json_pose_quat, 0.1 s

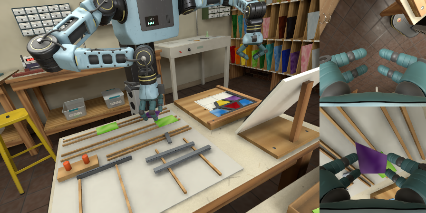R 333 -245 898, 0 0 -100, -60 80 0, 49, tips 19 -33 117, 19 33 117, -19 33 117, -19 -33 117. L 397 331 980, 0 0 -100, -86 -51 0, 20, tips 19 18 109, 19 -18 109, -19 -18 109, -19 18 109. Base. Camera 818 -554 1211, -74 52 -43, 62 77 -13
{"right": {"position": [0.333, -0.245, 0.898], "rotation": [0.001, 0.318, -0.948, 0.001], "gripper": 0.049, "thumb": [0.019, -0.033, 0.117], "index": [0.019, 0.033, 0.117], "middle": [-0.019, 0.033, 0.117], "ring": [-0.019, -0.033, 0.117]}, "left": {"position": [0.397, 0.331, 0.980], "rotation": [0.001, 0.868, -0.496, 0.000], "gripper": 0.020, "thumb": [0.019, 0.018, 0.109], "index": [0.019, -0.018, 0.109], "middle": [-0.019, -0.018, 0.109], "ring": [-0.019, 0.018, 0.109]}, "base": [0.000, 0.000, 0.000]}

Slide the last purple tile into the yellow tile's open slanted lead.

{"right": {"position": [0.342, -0.206, 0.901], "rotation": [-0.002, 0.109, -0.994, -0.002], "gripper": 0.035, "thumb": [0.019, -0.030, 0.117], "index": [0.019, 0.028, 0.116], "middle": [-0.019, 0.027, 0.116], "ring": [-0.019, -0.028, 0.116]}, "left": {"rotation": [0.002, 0.868, -0.496, 0.001]}}
